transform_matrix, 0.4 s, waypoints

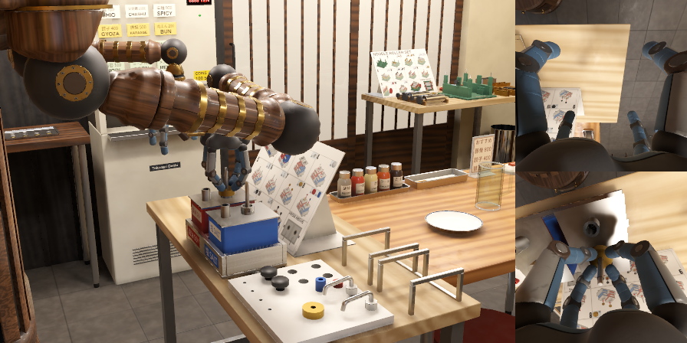R 521 233 147, 0 0 -100, 85 53 0, 28, tips 0 -23 175, 25 -2 177, 0 25 176, -26 0 177. L 498 570 194, 1 -1 -100, -70 71 -1, 176, tips 0 98 179, 97 0 179, 0 -98 179, -98 0 179. Base. Camera -26 -1191 639, 39 87 -29, 91 -42 -2
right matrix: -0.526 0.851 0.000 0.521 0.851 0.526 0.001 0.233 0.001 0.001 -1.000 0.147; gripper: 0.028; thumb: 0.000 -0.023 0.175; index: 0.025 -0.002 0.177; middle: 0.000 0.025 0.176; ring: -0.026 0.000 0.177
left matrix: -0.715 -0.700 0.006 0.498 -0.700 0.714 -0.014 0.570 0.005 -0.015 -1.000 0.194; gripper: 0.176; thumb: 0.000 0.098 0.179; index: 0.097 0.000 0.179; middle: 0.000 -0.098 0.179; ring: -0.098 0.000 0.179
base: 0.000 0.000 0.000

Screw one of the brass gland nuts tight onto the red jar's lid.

right matrix: 0.101 0.995 -0.001 0.521 0.995 -0.101 0.001 0.233 0.001 -0.001 -1.000 0.141; gripper: 0.011; thumb: 0.000 -0.020 0.174; index: 0.014 0.000 0.171; middle: 0.000 0.014 0.171; ring: -0.014 0.000 0.171
left matrix: -0.715 -0.700 0.006 0.498 -0.700 0.714 -0.015 0.570 0.006 -0.015 -1.000 0.194; index: 0.098 0.000 0.179; middle: 0.001 -0.098 0.179; ring: -0.098 0.001 0.179
